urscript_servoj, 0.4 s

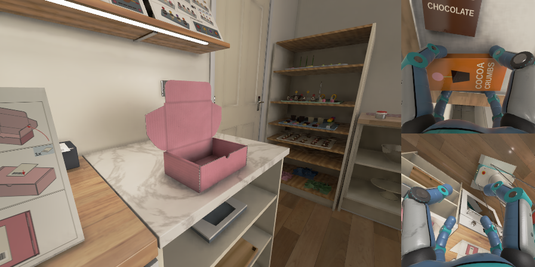R joints 93 57 -60 106 -73 103 101, 411 -182 284, -1 0 -100, -88 48 1, 61, tips 0 -38 123, 38 0 123, 0 37 123, -37 0 123. L joints 18 109 -96 61 -14 49 -137, 74 824 29, -1 1 -100, 51 -86 -1, 79, tips 0 47 123, 46 0 123, 0 -46 123, -46 0 123. Torso joints 484. Base. Head 24 14. Camera 162 39 258, 89 40 -24, 41 -91 0
servoj([1.6167, 0.9919, -1.0538, 1.8525, -1.2669, 1.7939, 1.7560]) # right
rq_move(131) # right
set_thumb([0.000, -0.038, 0.123]) # right
set_index([0.038, 0.000, 0.123]) # right
set_middle([0.000, 0.037, 0.123]) # right
set_ring([-0.037, 0.000, 0.123]) # right
servoj([0.3074, 1.9085, -1.6807, 1.0614, -0.2447, 0.8539, -2.3894]) # left
rq_move(94) # left
set_thumb([0.000, 0.047, 0.123]) # left
set_index([0.046, 0.000, 0.123]) # left
set_middle([0.000, -0.046, 0.123]) # left
set_ring([-0.046, 0.000, 0.123]) # left
set_torso([0.484])
set_base([0.000, 0.000, 0.0000])
set_head([0.4202, 0.2428])

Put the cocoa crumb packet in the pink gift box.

servoj([1.6162, 0.9933, -1.0533, 1.8538, -1.2667, 1.7936, 1.7560]) # right
rq_move(130) # right
set_thumb([0.000, -0.037, 0.123]) # right
set_ring([-0.038, 0.000, 0.123]) # right
servoj([0.3790, 2.0517, -1.4460, 1.3489, -0.6413, 0.8469, -1.9676]) # left
rq_move(125) # left
set_thumb([0.000, 0.033, 0.122]) # left
set_index([0.026, 0.000, 0.119]) # left
set_middle([0.000, -0.026, 0.119]) # left
set_ring([-0.025, 0.000, 0.119]) # left
set_base([0.000, 0.000, 0.0001])
set_head([0.4179, 0.2430])
